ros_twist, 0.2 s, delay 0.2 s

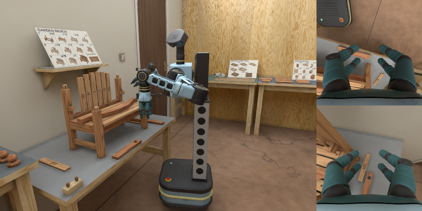R 485 -246 346, 73 4 -68, -2 -100 -8, 43, tips 18 -30 131, 19 30 131, -19 30 131, -19 -29 131. L 215 470 295, 0 0 -100, 0 100 0, 43, tips 18 30 131, 19 -30 131, -19 -30 131, -19 30 131. Base. Camera -39 1515 648, 17 -95 -27, -99 -16 -3

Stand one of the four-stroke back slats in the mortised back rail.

right_twist: {linear: {x: 0.007, y: -0.017, z: -0.048}, angular: {x: 0.05, y: 0.12, z: 0.00}}
right_gripper: {position: 0.056}
right_thumb: {thumb_x: 0.000, thumb_y: -0.049, thumb_z: 0.000}
right_index: {index_x: 0.000, index_y: 0.049, index_z: 0.000}
right_middle: {middle_x: 0.000, middle_y: 0.049, middle_z: 0.000}
right_ring: {ring_x: 0.000, ring_y: -0.053, ring_z: 0.000}
left_twist: {linear: {x: 0.000, y: 0.002, z: -0.001}, angular: {x: 0.00, y: 0.00, z: 0.00}}
left_gripper: {position: 0.044}
left_thumb: {thumb_x: 0.000, thumb_y: 0.000, thumb_z: 0.000}
left_index: {index_x: 0.000, index_y: 0.000, index_z: 0.000}
left_middle: {middle_x: 0.000, middle_y: 0.000, middle_z: 0.000}
left_ring: {ring_x: 0.000, ring_y: 0.000, ring_z: 0.000}
cmd_vel: {linear: {x: 0.000, y: 0.000}, angular: {z: 0.00}}
